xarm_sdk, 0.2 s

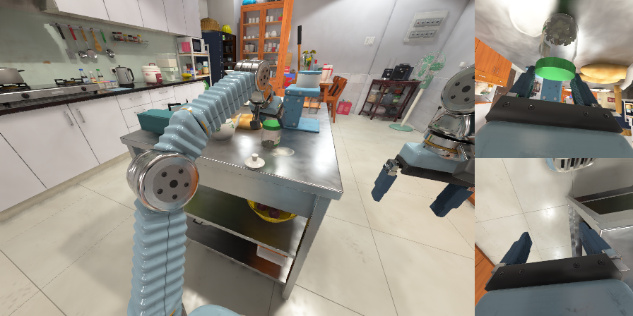R 424 -203 39, 0 0 -100, 0 100 0, 94. L 634 144 105, 68 -17 -71, 24 97 0, 70. Camera 55 36 297, 78 34 -52, 40 -92 0
right.set_servo_cartesian([424.2, -202.7, 39.0, -180.0, -0.1, -180.0])
right.set_gripper_position(850)
left.set_servo_cartesian([633.6, 144.1, 105.1, 179.8, 44.4, 165.8])
left.set_gripper_position(631)

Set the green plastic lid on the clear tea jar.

left.set_servo_cartesian([633.6, 144.4, 99.8, 179.8, 42.6, 165.9])
left.set_gripper_position(577)
